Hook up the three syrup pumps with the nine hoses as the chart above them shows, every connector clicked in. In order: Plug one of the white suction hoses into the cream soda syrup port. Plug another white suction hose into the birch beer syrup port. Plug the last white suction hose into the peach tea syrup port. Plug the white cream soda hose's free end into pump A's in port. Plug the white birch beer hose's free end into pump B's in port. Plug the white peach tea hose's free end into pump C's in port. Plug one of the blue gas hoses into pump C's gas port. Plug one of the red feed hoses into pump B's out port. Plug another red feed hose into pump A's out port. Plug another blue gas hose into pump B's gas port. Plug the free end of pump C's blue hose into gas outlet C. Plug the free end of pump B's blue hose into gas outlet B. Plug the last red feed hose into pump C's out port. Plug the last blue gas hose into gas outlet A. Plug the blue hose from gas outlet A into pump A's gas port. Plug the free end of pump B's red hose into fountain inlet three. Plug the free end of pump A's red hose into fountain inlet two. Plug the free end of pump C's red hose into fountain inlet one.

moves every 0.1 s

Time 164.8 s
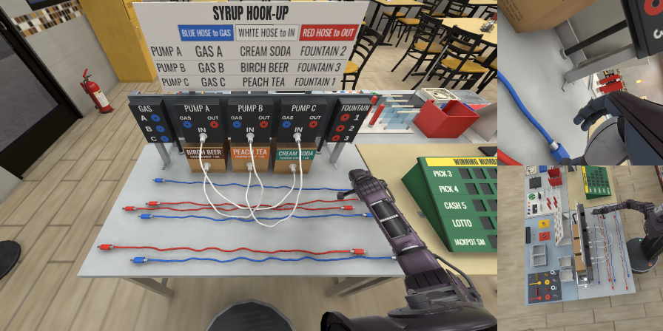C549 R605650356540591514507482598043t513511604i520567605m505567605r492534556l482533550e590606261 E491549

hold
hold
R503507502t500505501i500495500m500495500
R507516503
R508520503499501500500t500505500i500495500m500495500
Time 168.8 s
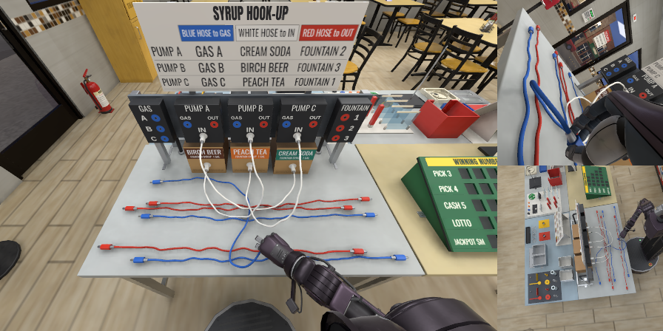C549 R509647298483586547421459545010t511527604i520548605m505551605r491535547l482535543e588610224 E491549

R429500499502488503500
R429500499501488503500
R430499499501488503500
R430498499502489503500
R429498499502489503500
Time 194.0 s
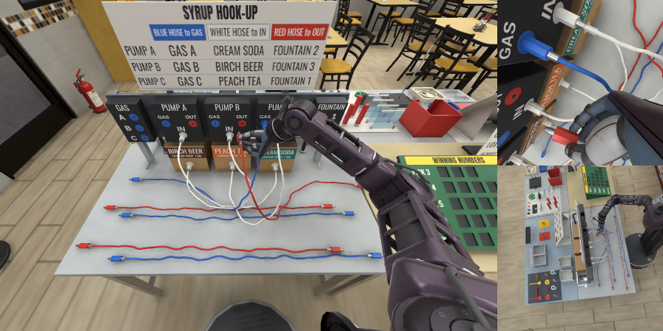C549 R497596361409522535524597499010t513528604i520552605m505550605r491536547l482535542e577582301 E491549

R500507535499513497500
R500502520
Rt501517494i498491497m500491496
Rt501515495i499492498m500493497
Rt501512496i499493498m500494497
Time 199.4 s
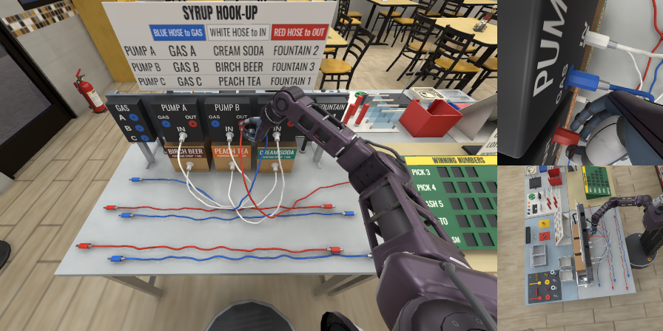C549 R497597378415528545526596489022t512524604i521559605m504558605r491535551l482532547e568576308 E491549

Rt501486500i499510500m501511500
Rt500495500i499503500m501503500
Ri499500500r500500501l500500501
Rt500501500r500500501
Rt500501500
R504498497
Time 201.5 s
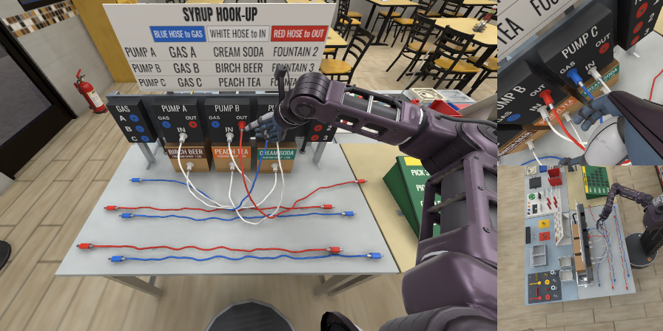C549 R505581353416552517553567553043t513511604i520567605m505567605r491534555l482533550e587553302 E491549

hold
hold
B501503500
B502510500
B503519500
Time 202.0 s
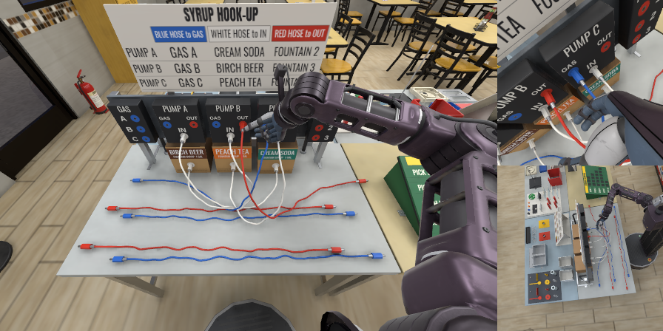C549 R504581353416552517552567553043t513511604i520567605m505567605r491534555l482533550e587553302 E491549

B504528500
B505536500
B506543500
B508551500
B509557500
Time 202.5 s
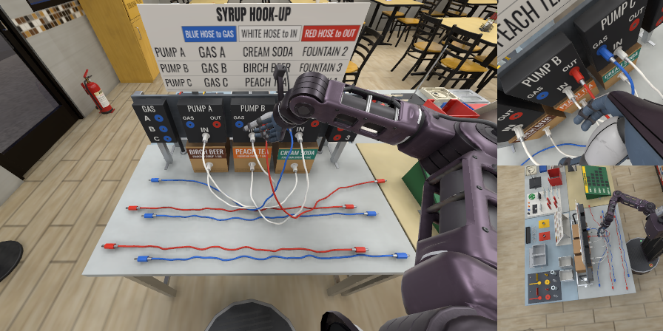C549 R504581353416552517552567553043t513511604i520567605m505567605r491534555l482533550e589553302 E491549

B510562500
B510566500
B510569500
B511573500
B511572500
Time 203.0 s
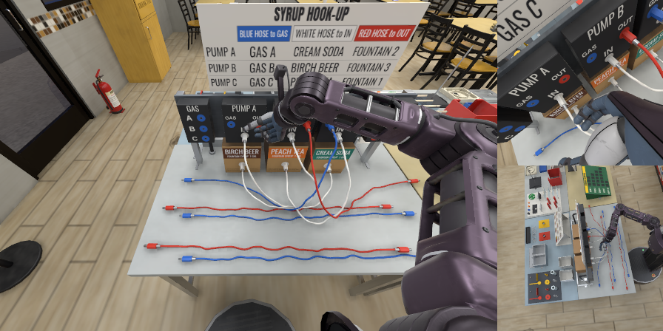C549 R505581353416552517552567553043t513511604i520567605m505567605r491534555l482533550e591553302 E491549

B511572500
B511572500
B511569500
B510567500
B509562500
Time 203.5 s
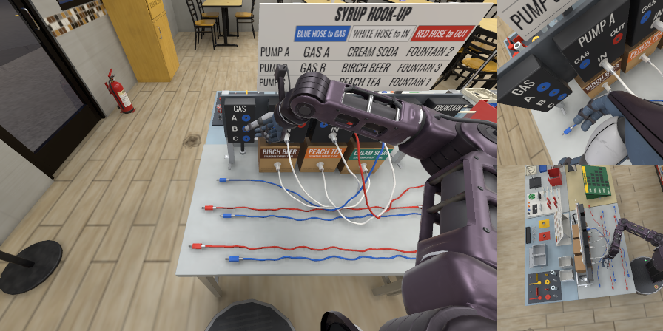C549 R505581353416552517553567553043t513511604i520567605m505567605r491534555l482533550e591553302 E491549

B509557500
B508551500
B507545500
B506537500
B505529500
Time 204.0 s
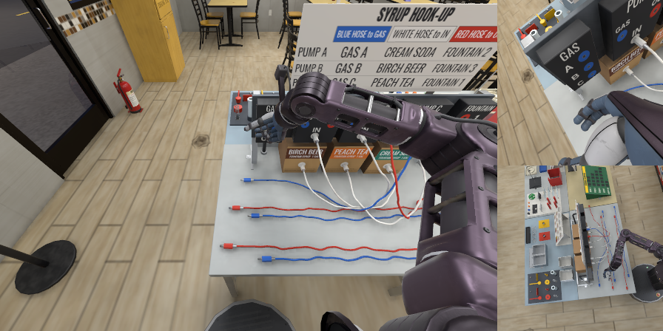C549 R505581353417552517553567553043t513511604i520567605m505567605r491534555l482533550e590553302 E491549

B503522500
B502513500
hold
hold
hold
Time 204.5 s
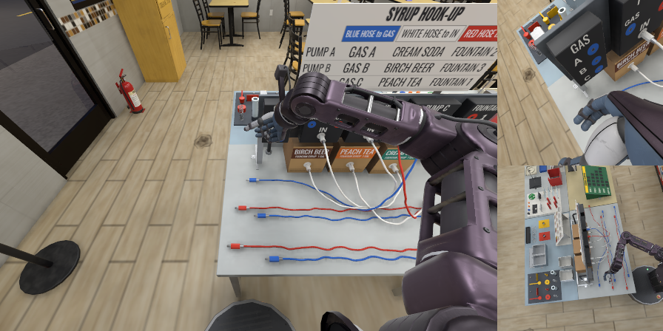C549 R505581353416552517552567553043t513511604i520567605m505567605r491534555l482533550e587553302 E491549

hold
hold
R497512495504491501500
R499526492508481502500
R501538489512475503500
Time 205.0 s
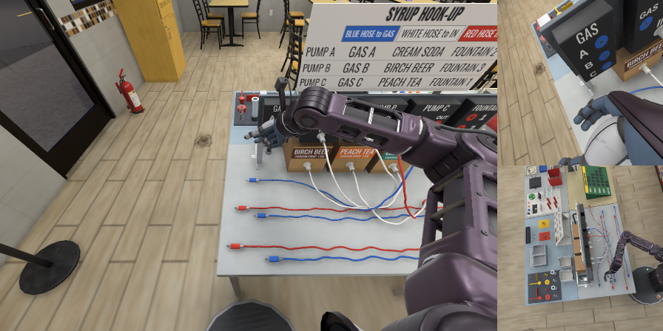C549 R505587351414550506541564565043t513511604i520567605m505567605r491534555l482533550e590556300 E491549

R501541489514475502500
R499544487516476500500
R498547486519477499500
R498549484521480496500
R499551484522483493500e502523490
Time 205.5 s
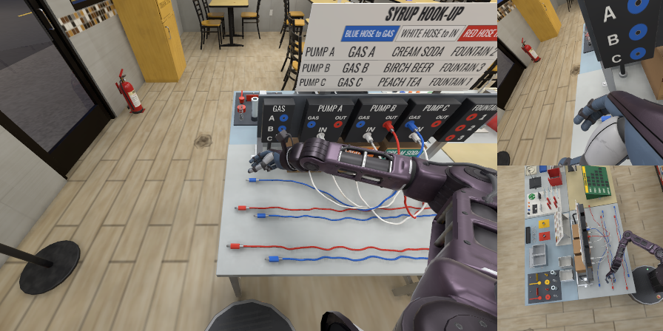C549 R505608345416552489513541590043t513511604i520567605m505567605r491534555l482533550e595568292 E491549

R499551483523487489500e500526490
R498550483523490486500
R496548484523493483500
R496546487521496480500
R495543491519499478500
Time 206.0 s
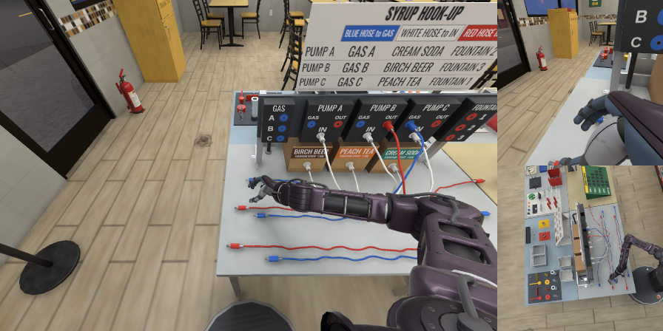C549 R504636337437577502502499600043t513511604i520567605m505567605r491534555l482533550e592584287 E491549

R494541495518500477500
R494536498513501482500e479524500
R495530499508501488500
R497517499504501494500
R499507499
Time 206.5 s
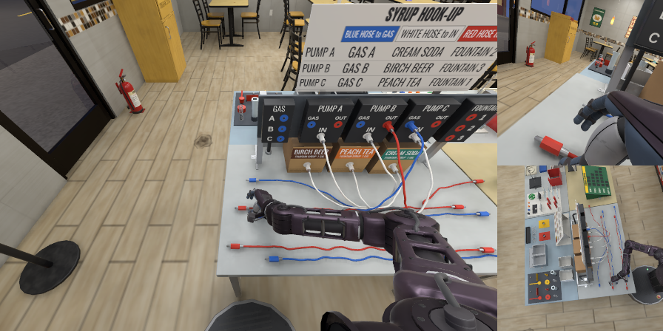C549 R503652337456588516500482598043t513511604i520567605m505567605r491534555l482533550e583596286 E491549

R500500500
hold
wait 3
R499499501
hold
hold
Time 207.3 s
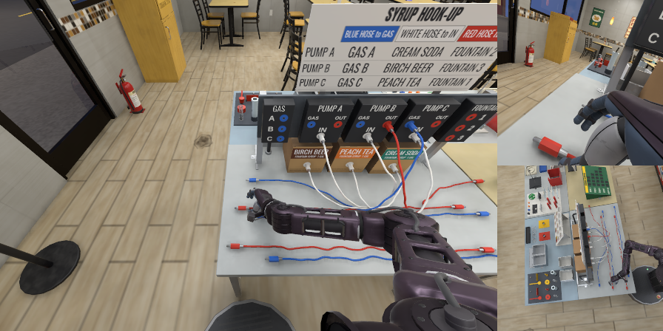C549 R503652337456588516501482598043t513511604i520567605m505567605r491534555l482533550e583596287 E491549

hold
R496508500t500505500i500495500m500495500
R492516502499499500500
R490520502i500495500m500495500
R491518502t500504500i500495500m500495500
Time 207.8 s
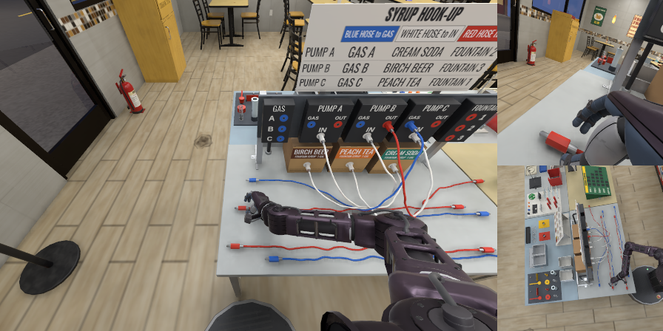C549 R500658338456589515500483599033t513516604i520562605m505562605r491534555l482533550e580599287 E491549

R493515501t500504500i500495500m500495500
R495512501i500495500m500495500
R497507500t500504500i500495500m500495500
R498502500t500504500i500495500m500495500
Rt499503500i500495500m500495500
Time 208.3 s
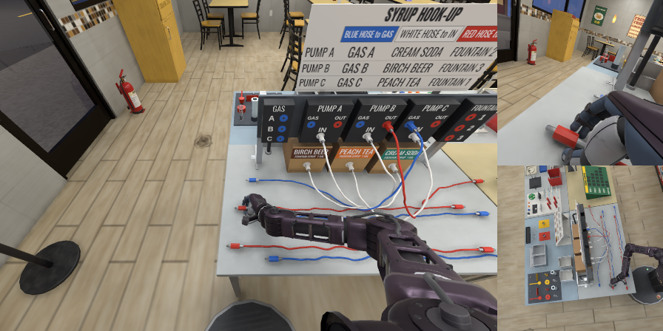C549 R499661339456588515500483599021t513521604i520555605m505555605r491534555l482533550e577602287 E491549

Rt499503500i500495500m500495500
Rt499504500i500499500m500495500
Rt499504500i500501500m500495500
Rt499499500m500497500
Rt499506498i499495499m500497498l500500499
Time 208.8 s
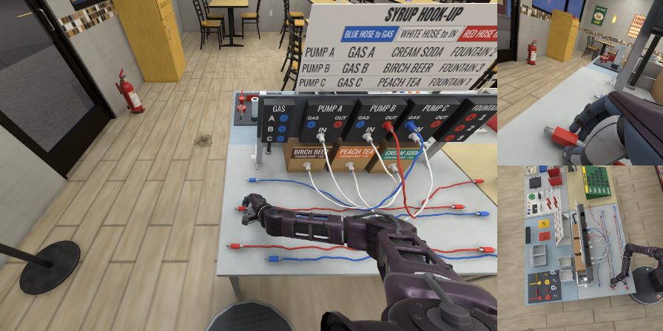C549 R499661339456588515500483599014t514524605i520553605m505549606r491534555l482533550e577602286 E491549

Rt500512496i499492498m500494497r500500497l501500498
R500493500t500518494i498490497m499493496
R500479500498501500500t500511497i499494498m500495498l501500498e507487508
R502467497492506503500r500500498l501500498e511481511
R506465490484511505500t501511497i499494498r500500498e514478510
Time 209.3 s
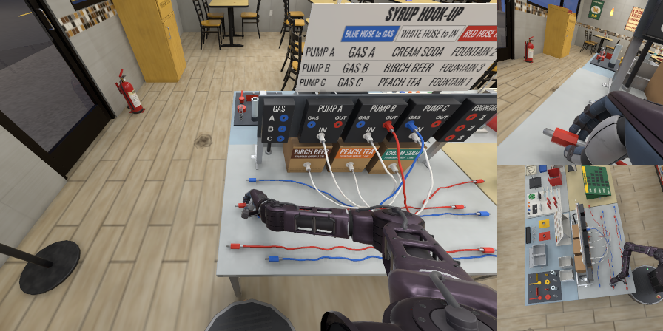C549 R499655338455589513503487599011t513526604i520550605m505548605r492534552l483533547e579598289 E491549

R512472480478515507500t501513496i499493498m499494497r500500498l500500498
R519484469475517508500t502515495m499493496r500500498l500500498
R524494461474517508500t502516495i499492497r500500498
R527499457474517508500t502517494i498491497m500492496r500500498l500501498
R528501456475517508500r500501498e528486480
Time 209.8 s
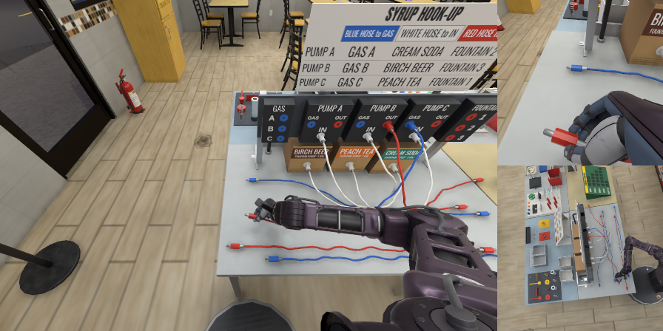C549 R509647322444582491529530591010t513526604i520550605m505548605r492534549l482533545e590591285 E491549

R528504455475517508500e528484479
R528504455475517508500
R526504457476516508500
R520503468482512506500
R510502483490506503500
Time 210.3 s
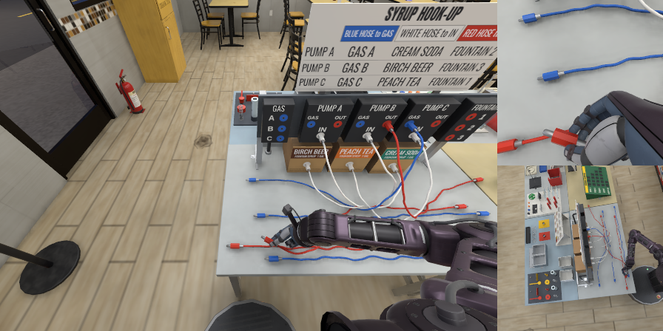C549 R522648301429567479544566560010t513526604i520550605m506548605r492535548l482534544e602583274 E491549

Ri499490497r500501499l500501499
Rt501511497i499493498m499494498
hold
Rt502511497r499501499l500501500
hold
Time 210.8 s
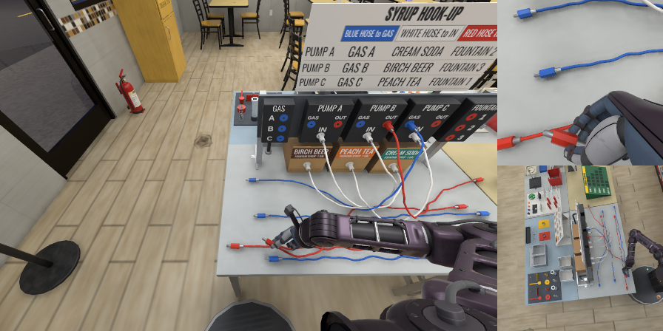C549 R522648300429566478544567559011t513526604i520550606m505548605r491536547l482535543e603582273 E491549

B500497500
B499491500
B497483500
B496476500
B495469500
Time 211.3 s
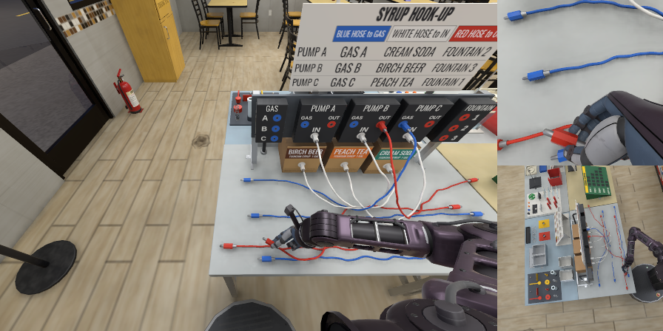C549 R522648300429566478544567559011t513525604i520550606m505548605r491536547l481535543e602582273 E491549

B494462500
B493457500
B493452501
B492447501
B491444500
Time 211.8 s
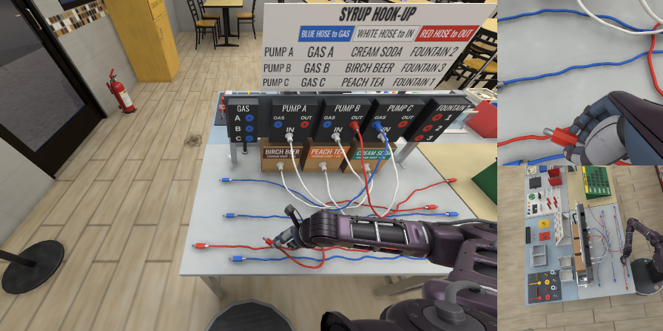C549 R522648300429566478544567559011t514525604i520550606m505547605r491536547l481535543e600582273 E491549

B490440500
B490437500
B490434501
B490435500
B490434500
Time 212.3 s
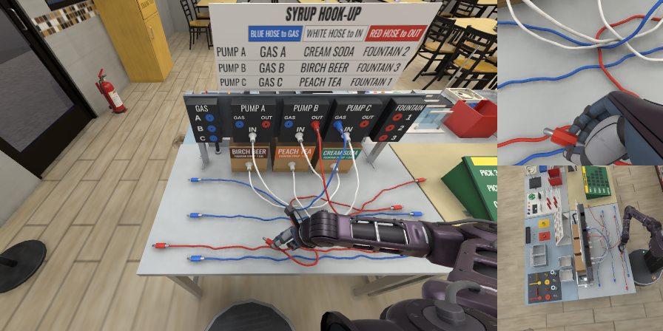C549 R522648300429566478544567559011t514525604i520550606m505547605r491536547l481535543e599582273 E491549

Rt500513496m500496498 B490435500
B490436501
B490438501
B491441500
B491444500
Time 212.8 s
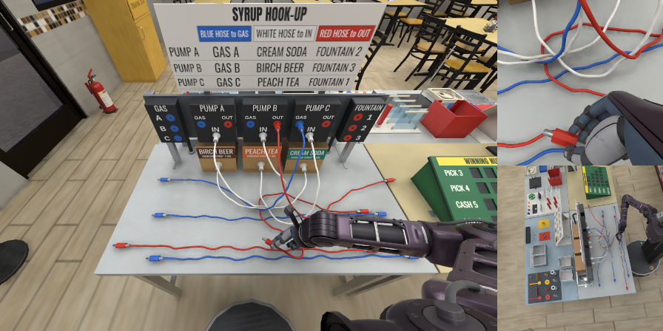C549 R522648300429566478544567559011t513526604i520550606m505548605r491536547l481535543e600583273 E491549

B492448500
B493454501
B494460500
B494465500
B495471500
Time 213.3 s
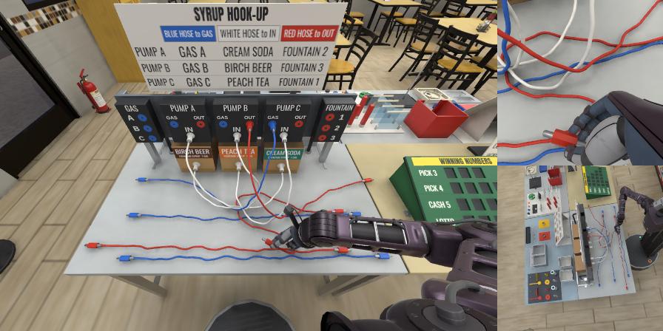C549 R522648300429566478544567559011t513526604i520550606m505548605r491536547l481535543e602583273 E491549

B497478500
Rt502512497 B498485500
B499492500
hold
hold
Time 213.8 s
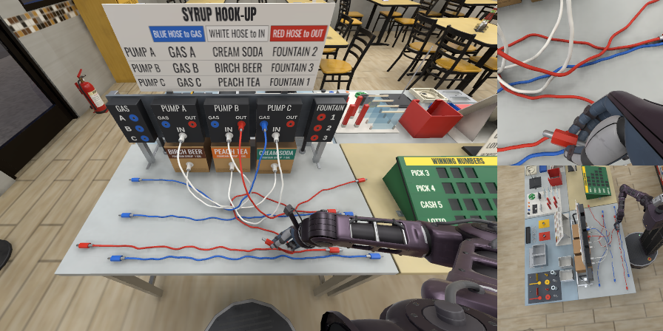C549 R522648300429566478544567559011t513526604i520550606m505548605r491536547l481535543e602583273 E491549

hold
hold
R500498500
R496486501499500502500
R492472504498500504500
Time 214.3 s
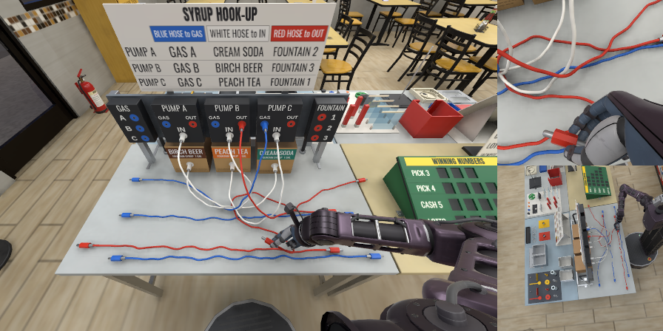C549 R521644301427565477543569559011t513526604i520550606m505548605r491536547l481535543e603582273 E491549

R489458510496501506500
R488449516495501507500
R486443519494502509500t503514496i499492497m500494497
R485440519493503509500t503515495i499491497m500493497
R484438516493504509500t503517494i498490496m500492496
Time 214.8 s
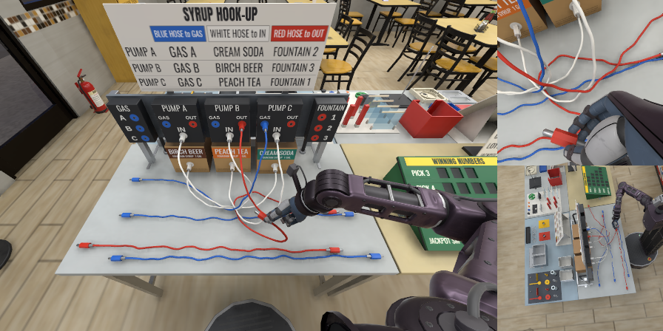C549 R515617309419552475535579550010t513526604i520550606m505548605r491536547l481535543e603574279 E491549

R482439513493505509500
R475442510493507509500e490487521
R467449510492508510500
R455462516491510510500
R447478523491511510500
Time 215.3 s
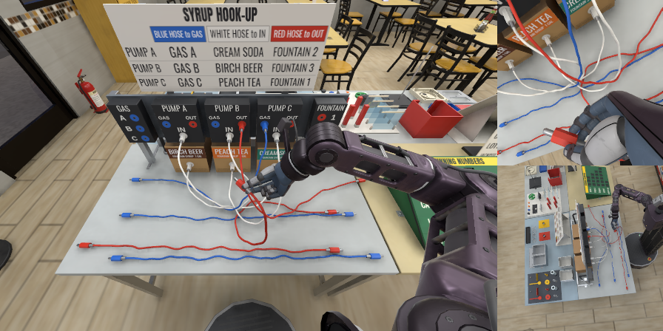C549 R498592316408535481527590534010t514526604i520550605m506548605r491536547l481535543e595570291 E491549

R443491529491513509500
R443497532492514509500
R444500533493515509500
R445501534494516508500
R446503537493517508500
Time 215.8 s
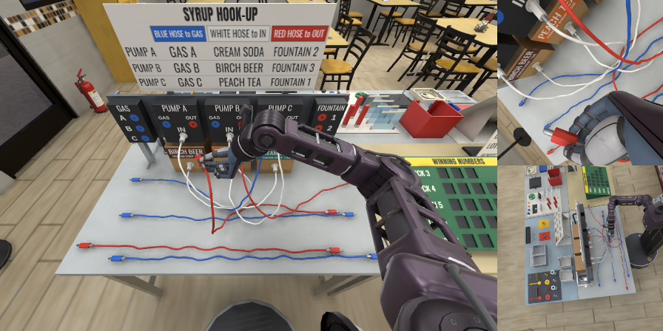C549 R473590331402521498520597517010t514526604i520550605m506548605r491536547l481535543e571577306 E491549

R449505540493519509500
R458510546493522510500e452524503
R470515552494524510500e452536493
R484520554494523509500e459535489
R495521551495521508500e469523491
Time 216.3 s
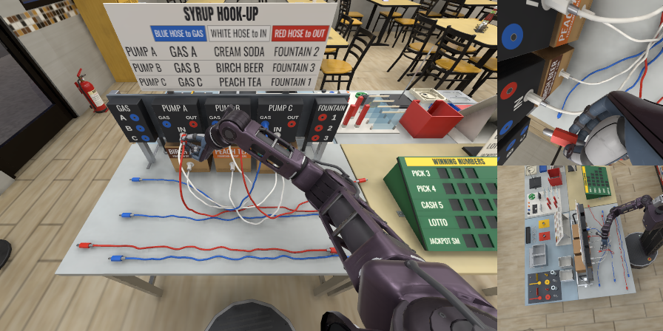C549 R455594356405506531506600499010t514526604i520550605m506548605r491536547l481535543e547589308 E491549

R500515544497516506500
R502509534499510503500
R502503519500505501500
R501502507
Rt502513496i499491497m499493497
